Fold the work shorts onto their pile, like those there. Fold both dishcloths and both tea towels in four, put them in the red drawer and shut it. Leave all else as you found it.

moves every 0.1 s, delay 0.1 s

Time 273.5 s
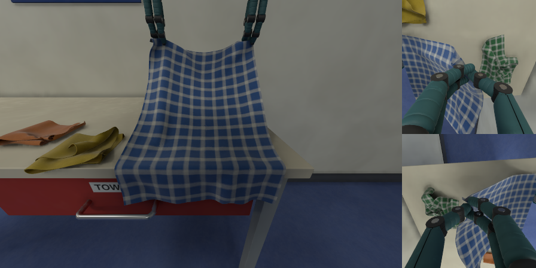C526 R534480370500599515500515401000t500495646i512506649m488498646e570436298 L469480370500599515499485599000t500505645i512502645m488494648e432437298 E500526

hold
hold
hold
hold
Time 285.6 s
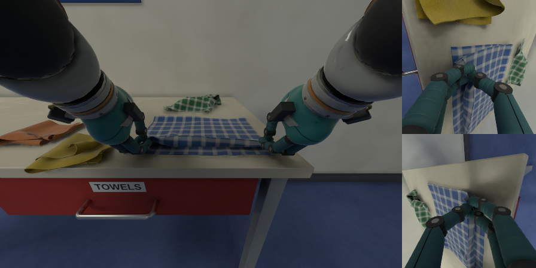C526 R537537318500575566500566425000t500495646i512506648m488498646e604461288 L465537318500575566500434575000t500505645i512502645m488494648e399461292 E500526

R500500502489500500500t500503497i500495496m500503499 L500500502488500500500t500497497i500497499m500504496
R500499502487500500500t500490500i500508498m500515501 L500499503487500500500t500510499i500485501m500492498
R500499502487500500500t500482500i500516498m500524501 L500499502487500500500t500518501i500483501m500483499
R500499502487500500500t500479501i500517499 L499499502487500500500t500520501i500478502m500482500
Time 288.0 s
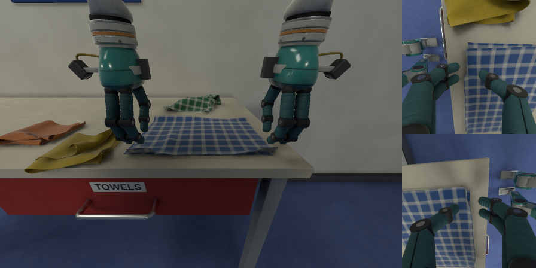C526 R536528315500600504496504400032t500475645i512524646m488524646e602446288 L467528316500600504504496600032t500525645i512476647m488476646e399447290 E500526

R493484513498506500500 L507484514498506500500
R492486516498506500500 L507486518498507501500
R490487521498507500500 L508487523499507501500
R490489523499507500500 L508489525499506500500
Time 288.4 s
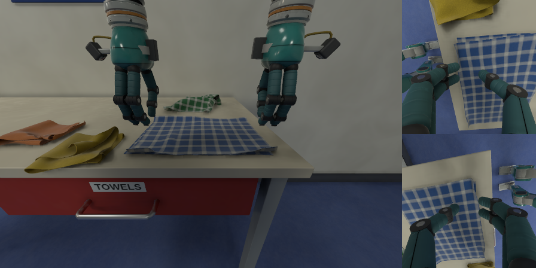C526 R532521322500600501486501401032t500475645i512524646m488524646e597444290 L470521324500600501515499599032t500525645i512476647m488476646e404445292 E500526

R492492518499505501500 L506492521499504500500
R495496512499503501500 L505496515499503500500
R498499506500501500500 L503498507
R499500502
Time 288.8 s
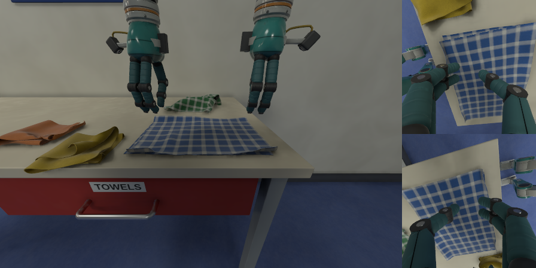C526 R530519328500600500480500402032t500475645i512524646m488524646e594444292 L472519330500600499519500598032t500525645i512476647m488476646e408446294 E500526

hold
hold
hold
B501503495
B503508486
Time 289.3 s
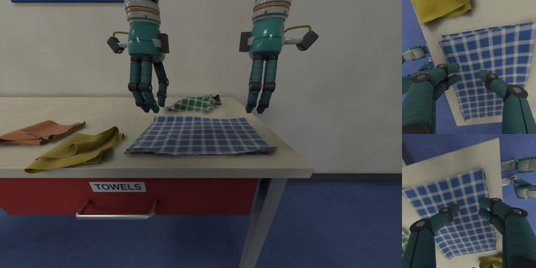C526 R530519328500600500481500402032t500475645i512524646m488524646e593444292 L472519330500600500519500598032t500525645i512476647m488476646e408446294 E500526

B505515475
B507520466
B509524459
B510528452
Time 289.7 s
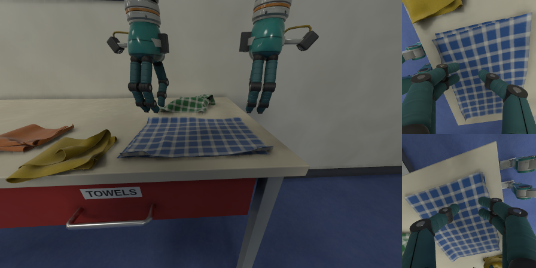C526 R530519328500600500481500402032t500475645i512524646m488524646e593444291 L472519330500600500519500598032t500525645i512476647m488476646e408446297 E500526

L500500501 B512532446
B512533444
B513534442
B513534442
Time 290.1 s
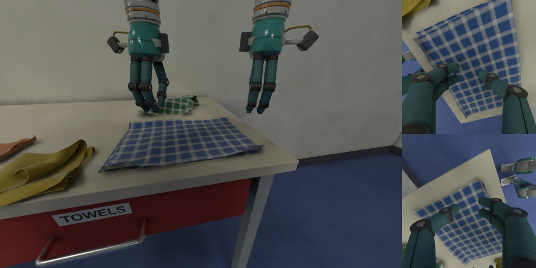C526 R530519328500600500481500402032t500475645i512524646m488524646e593444292 L472519330500600500519500598032t500525645i512476647m488476646e408446294 E500526

B512532444
B511530447
B510528452
B509524459
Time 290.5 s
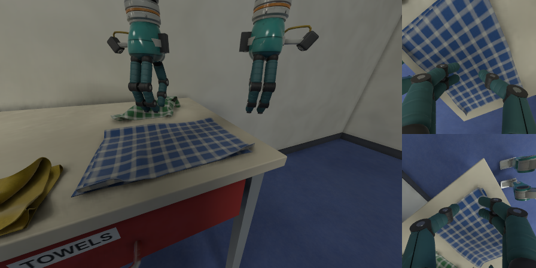C526 R530519328500600500481500402032t500475645i512524646m488524646e593444291 L472519330500600500519500598032t500525645i512476647m488476646e408446296 E500526

B507519467
B505514476
B503508486
hold
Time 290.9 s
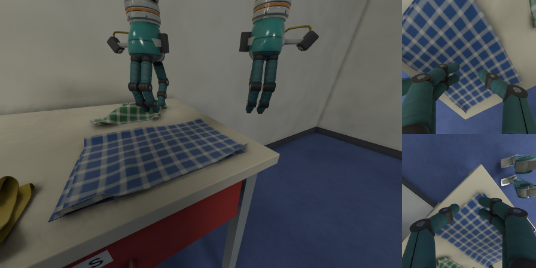C526 R530519328500600500481500402032t500475645i512524646m488524646e594444292 L472519330500600500519500598032t500525645i512476647m488476646e408446294 E500526

hold
R500501499500503500500 L504501504500503501500 B500500500
R497503499499507501500 L508503510500507501500
R495506499499512501500 L512506516499512501500
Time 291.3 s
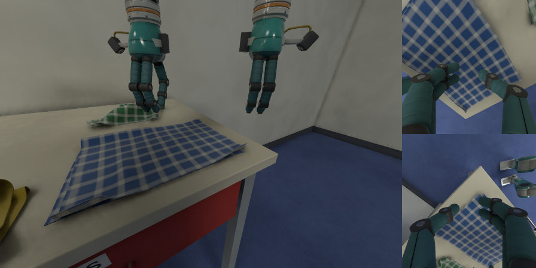C526 R529519328500600500479500402032t500475645i512524646m488524646e593444293 L473519331500600500521500598032t500525645i512476647m488476646e409446295 E500526

R495507498499515501500 L514506520499515502500
R495507497498516501500 L516506521499515502500
R495507497498516501500 L517507521499515502500
R494507498498516501500 L516507522500516502500
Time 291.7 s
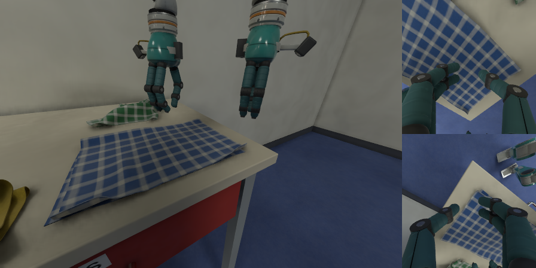C526 R527522327498600498456497410032t500475645i512524646m488524646e592446294 L480522341497600498543503590032t500525645i512476647m488476646e423451300 E500526

R494506498499516501500 L516507522500516502500
R495506498499516501500 L516507522500516502500
R495507497498515501500 L517507521500516502500
R495507497498515501500 L517506521500516502500
